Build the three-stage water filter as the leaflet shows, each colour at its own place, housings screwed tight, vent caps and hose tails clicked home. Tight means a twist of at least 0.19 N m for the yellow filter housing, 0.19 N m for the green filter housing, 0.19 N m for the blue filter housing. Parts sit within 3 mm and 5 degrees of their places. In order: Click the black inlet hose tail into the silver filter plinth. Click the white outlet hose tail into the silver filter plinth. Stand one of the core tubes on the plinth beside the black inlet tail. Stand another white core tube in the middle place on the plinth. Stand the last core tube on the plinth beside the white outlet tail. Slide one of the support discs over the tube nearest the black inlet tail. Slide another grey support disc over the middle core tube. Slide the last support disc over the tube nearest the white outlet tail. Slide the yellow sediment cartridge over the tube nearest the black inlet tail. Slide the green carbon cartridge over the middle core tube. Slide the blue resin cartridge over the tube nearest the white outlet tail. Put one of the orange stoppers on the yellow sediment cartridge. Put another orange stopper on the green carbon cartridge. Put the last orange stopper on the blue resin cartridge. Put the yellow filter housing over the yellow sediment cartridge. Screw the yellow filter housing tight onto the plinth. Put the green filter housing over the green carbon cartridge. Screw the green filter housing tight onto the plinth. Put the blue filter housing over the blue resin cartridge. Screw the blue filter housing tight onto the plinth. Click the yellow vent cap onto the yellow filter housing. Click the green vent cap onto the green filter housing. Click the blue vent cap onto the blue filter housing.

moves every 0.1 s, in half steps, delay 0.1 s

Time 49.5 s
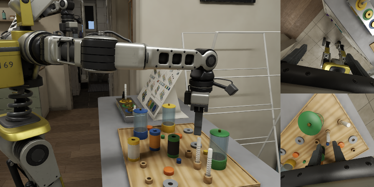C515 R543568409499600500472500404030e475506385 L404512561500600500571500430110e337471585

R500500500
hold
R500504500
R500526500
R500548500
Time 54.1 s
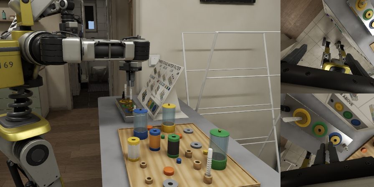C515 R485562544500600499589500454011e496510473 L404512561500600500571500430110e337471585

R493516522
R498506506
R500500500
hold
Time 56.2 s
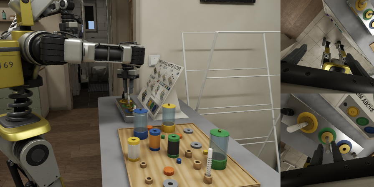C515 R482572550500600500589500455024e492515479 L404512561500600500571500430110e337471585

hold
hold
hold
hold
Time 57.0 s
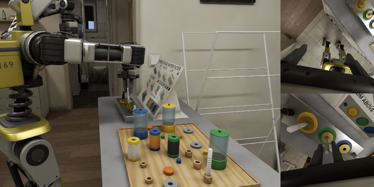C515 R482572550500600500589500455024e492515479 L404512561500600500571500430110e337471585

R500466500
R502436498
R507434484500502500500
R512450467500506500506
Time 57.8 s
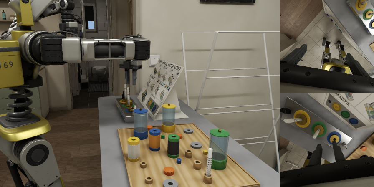C515 R487558538500600500585500447030e498508467 L404512561500600500571500430110e337471585

R539504400498520500500
R541504401498520502500e509498400
R539504400500522502500e503492398
R539506400500522500500
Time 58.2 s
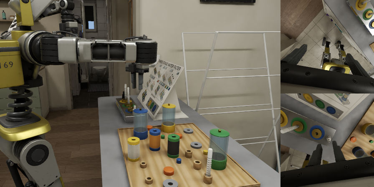C515 R495559519501600500577500436030e502509445 L404512561500600500571500430110e337471585

R539504400498522500500
R539504400498522500500
R539506400500520500500
R539504400500520500500
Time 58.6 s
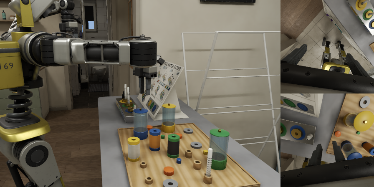C515 R505560495500600500563500422030e500509423 L404512561500600500571500430110e337472584

R539504400498522500500
R539504400498522500500
R539504400500520500500
R539504400500520500500
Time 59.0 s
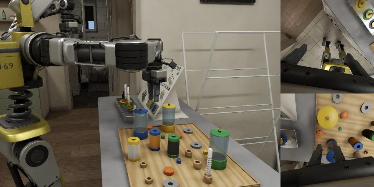C515 R513561473500600500550500413030e492509404 L404512561500600500571500430110e337472584

R539504400498522500500
R541504401498522500500
R541506401500522500500
R539506400500522500500
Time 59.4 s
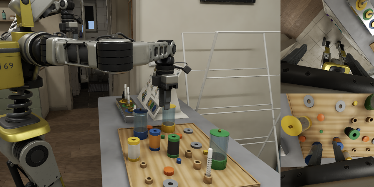C515 R522562451500600500535500406030e482508391 L404512561500600500571500430110e337472584

R539504400500520500500
R539504402500520500500
R539504402498522500500
R539504400498522500500
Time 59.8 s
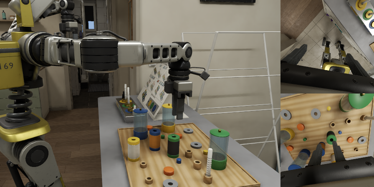C515 R531563429500600501520501402030e475506384 L404512561500600500571500430110e337472584

R539504400500522500500
R539504400500520500500
R539508402498516500500
R536512410498510498500
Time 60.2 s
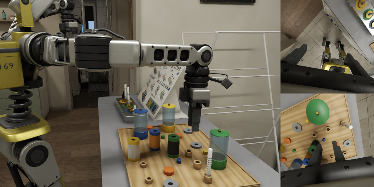C515 R540564407499600500503500400030e472505383 L404512561500600500571500430110e337472584

R527518432500506498500
R517522455
R509514479
hold
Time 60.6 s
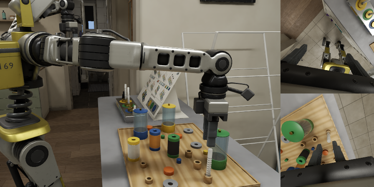C515 R546568392500600500498500400030e474506384 L404512561500600500571500430110e337472584

hold
R500500500
hold
R500516500e504488504 Le498490502
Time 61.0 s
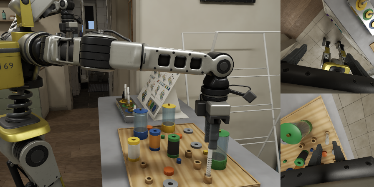C515 R546568391500600500498500400030e475506384 L404512561500600500571500430110e337472584

R502540500
R502550500
R500544500
R500526500
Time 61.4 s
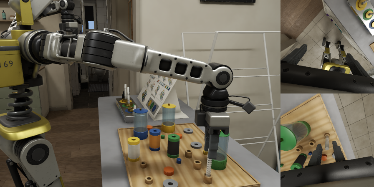C515 R547576391500600500498500400030e476505386 L404512561500600500571500430110e337470585

R500510500
hold
hold
R500500500500500500477
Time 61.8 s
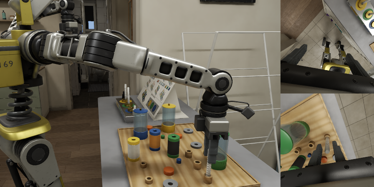C515 R547579391500600500498500400030e477505386 L404512561500600500571500430110e337470585

hold
hold
hold
hold
R500500500500500500504
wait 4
R500470500
R498442504500498500500
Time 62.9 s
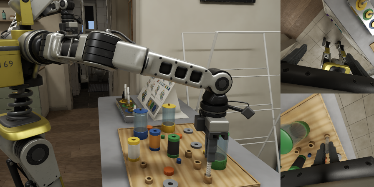C515 R547579391500600500498500400011e477505386 L404512561500600500571500430110e337470585

R488432523500494500500
R479438547500490500500
R471448572500484502500
R464456588500480502500
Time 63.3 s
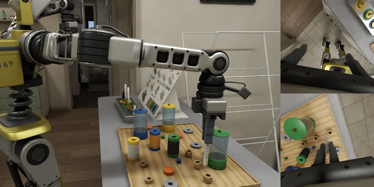C515 R544566396501600500502500400011e473503383 L404512561500600500571500430110e337470585

R461462596500480500500e496504496
R459466597500480500500e500506500
R459474599500478502500e510506507
R459484601502478502500
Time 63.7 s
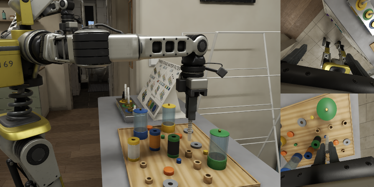C515 R536557416501600499517499402011e472503382 L404512561500600500571500430110e337470585

R459494603502478502500
R457500601500478500500
R457502601500478500500
R457500603502478500500
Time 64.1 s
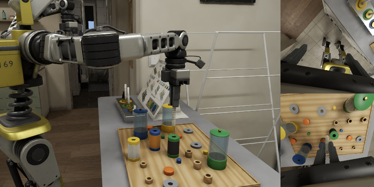C515 R526555438501600499534499406011e477504386 L404512561500600500571500430110e337470585

R459500603502478502500
R459500601500478502500
R457500603500478500500
R457500603500478500500
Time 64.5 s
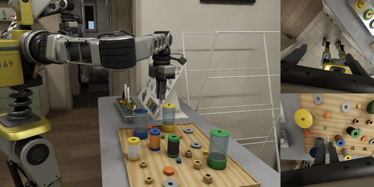C515 R517555461500600500549500413011e486507396 L404512561500600500571500430110e337470585

R459500601500478500500e547508575
R459500601502478500500
R459500603502478500500
R457500603500478500500
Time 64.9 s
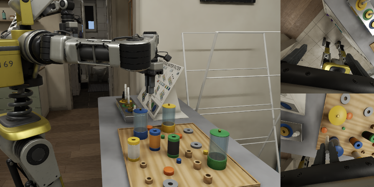C515 R507555483500600500563499422011e496509413 L404512561500600500571500430110e337470585

R457498603500478500500
R459500601502478500500
R459500601502478500500
R459504597500480500500
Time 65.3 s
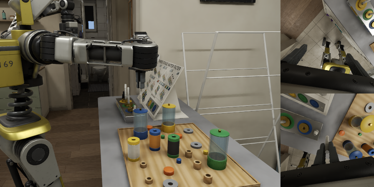C515 R498555506500600500575500434011e502511435 L404512561500600500571500430110e337470585

R462522588500486500500
R469542576502492500500
R478550553502496500500
R488544531
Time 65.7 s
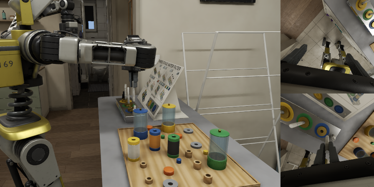C515 R489559525500600499582500443011e501514455 L404512561500600500571500430110e337470585

R493526514
hold
R500500500
hold
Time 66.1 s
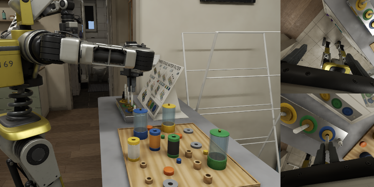C515 R487565529500600500582500443011e500517458 L404512561500600500571500430110e337470585

R500502500
R502512500
R502524500
R502526498
R500520500
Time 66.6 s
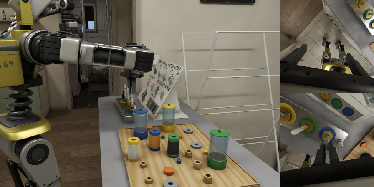C515 R488568529500600500582500443011e500518458 L404512561500600500571500430110e337470585

R500518500
R500518500e500500500
R500510500
hold
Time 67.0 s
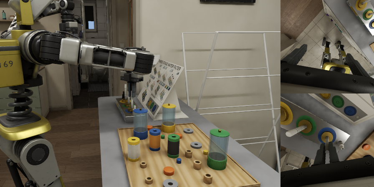C515 R488572529500600500582500443011e500519458 L404512561500600500571500430110e337470585

hold
R500502500500500500513
R500500500
hold
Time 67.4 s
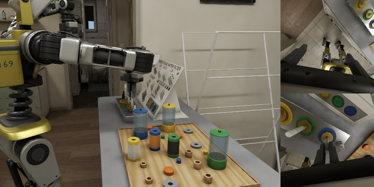C515 R488572529500600500582500443011e500519458 L404512561500600500571500430110e337470585

hold
hold
hold
hold
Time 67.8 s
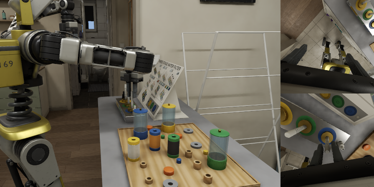C515 R488572529500600500582500443024e500519458 L404512561500600500571500430110e337470585

hold
R500494500
R500466500
R502436498
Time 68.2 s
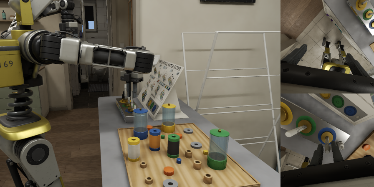C515 R488572529500600500582500443024e500519458 L404512561500600500571500430110e337470585

R509434489502504498500
R518450475502510498533
R537474450504520496500
R555492430509528493500
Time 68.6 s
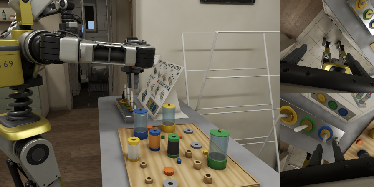C515 R489561528501600501581500441029e501513455 L404512561500600500571500430110e337470585

R564502414509534493500
R566502410509536491500
R566502410509536491500
R566502410507534488500
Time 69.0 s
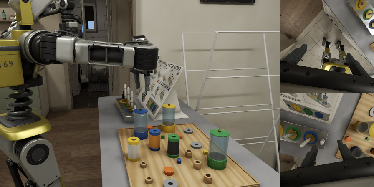C515 R503559509508599507564500423057e502513434 L404512561500600500571500430110e337470585

R568502408505534488500
R568502408505536488500
R568502408505536488500
R568502406505536488500
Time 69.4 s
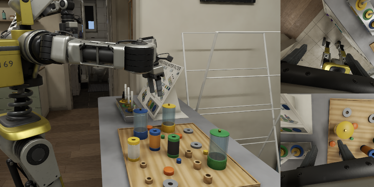C515 R518559490518598508541500409057e497511414 L404512561500600500571500430110e337470585

R568504406503536486500
R566508410501534486500
R560528420501530488500
R553550427501528490500
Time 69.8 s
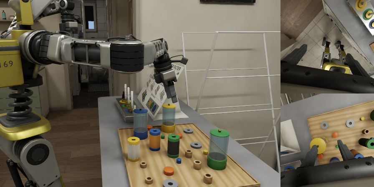C515 R533560469530595504515500401057e489509400 L404512561500600500571500430110e337470585

R549568433501526490500
R546576437501524492500
R542580439499520492500
R540578443498514494500
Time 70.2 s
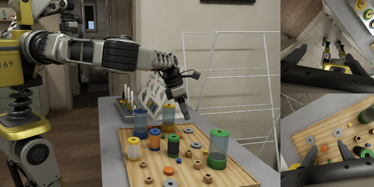C515 R544574455536593498495500400057e486509396 L404512561500600500571500430110e337470585

R531566454500508496500
R520548469
R509526485
hold
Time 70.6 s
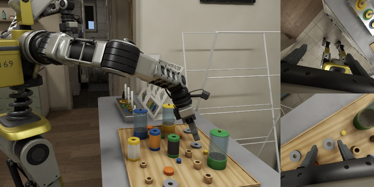C515 R551588444539592495488500401057e486510396 L404512561500600500571500430110e337470585

hold
hold
hold
R502518502
R502534502
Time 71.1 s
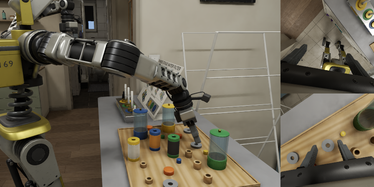C515 R552589444539592495488500401057e486510396 L404512561500600500571500430110e337470585

R500534500
R500524498
hold
R500504500
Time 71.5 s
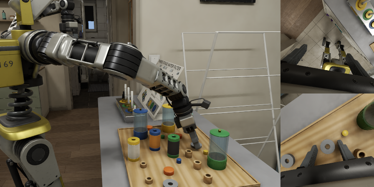C515 R552595444539592495488500401057e488513398 L404512561500600500571500430110e337470585

hold
R500500500500500500478
hold
hold
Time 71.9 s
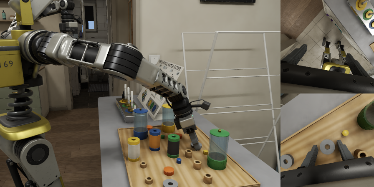C515 R552596444539592495488500401040e488513398 L404512561500600500571500430110e337470585

hold
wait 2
R500470500
R498440504
R489422519500496500500
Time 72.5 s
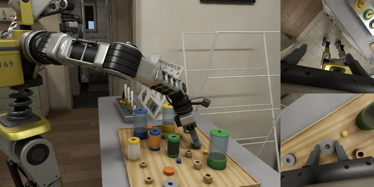C515 R552592444539592496488500401040e487512398 L404512561500600500571500430110e337470585

R477418539498490500500
R468420556498486502500
R463424568500486502500
R461430576500484500500
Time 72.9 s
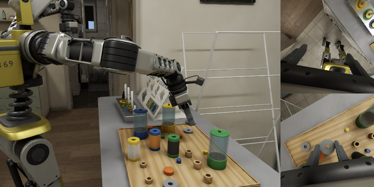C515 R546574453539592498496500400040e486509395 L404512561500600500571500430110e337470585

R457434577500484500500
R454446583500482500500e524500530
R452460589500480500500e529500540
R448476593500480500500
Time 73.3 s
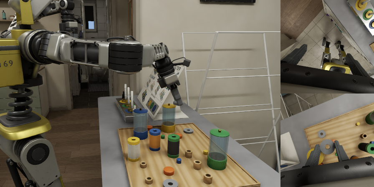C515 R536561471539592503509499400040e489509400 L404512561500600500571500430110e337470585

R445490595500480500500
R445496599502478500500
R445498599502478502500
R445498597500478500500e527510576
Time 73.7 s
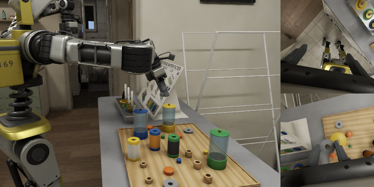C515 R524558492538592510525500403040e496511413 L404512561500600500571500430110e337470585

R447498597500478500500e523508582
R445500599500478500500e518508585
R443500596500478500500e514504587
R445498597500478500500
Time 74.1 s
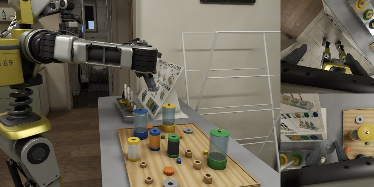C515 R512558513536592515540499409040e501513431 L404512561500600500571500430110e337470585

R445496599502480500500
R443498598502480500500
R443500596500478500500
R445498597500478500500
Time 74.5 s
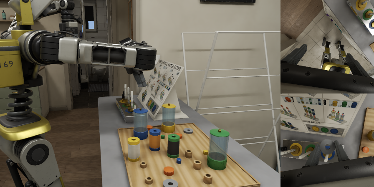C515 R499558534533592521554500416040e501515451 L404512561500600500571500430110e337470585

R445498597502478500500
R443498596502478500500
R443498594500478500500
R448498593500484500500
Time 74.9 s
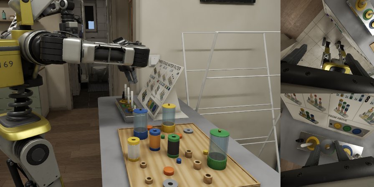C515 R487557555529592526568500426040e496515471 L404512561500600500571500430110e337470585

R452502585502488500500
R464510562
R477518537
R491516515
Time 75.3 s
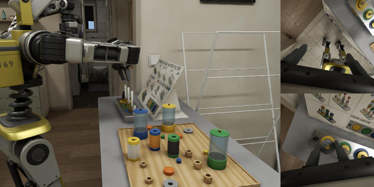C515 R478559571527592528573500431040e487514487 L404512561500600500571500430110e337470585

hold
hold
hold
R500512500
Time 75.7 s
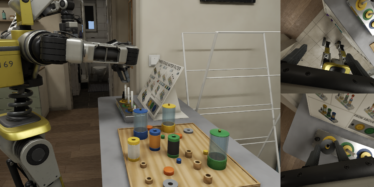C515 R477560572527592529573500431040e486515489 L404512561500600500571500430110e337470585

R500526500
R502536500
R500540500
R500552500
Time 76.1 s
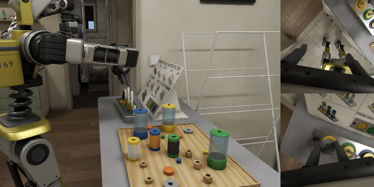C515 R477566572527592529573500431040e485518488 L404512561500600500571500430110e337470585

R500564502
R500570500
R500566500
R500550500
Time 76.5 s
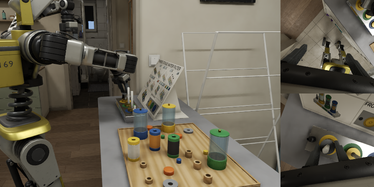C515 R477578572527592528573500431040e484524488 L404512561500600500571500430110e337470585

R500532500
R500516500
hold
hold
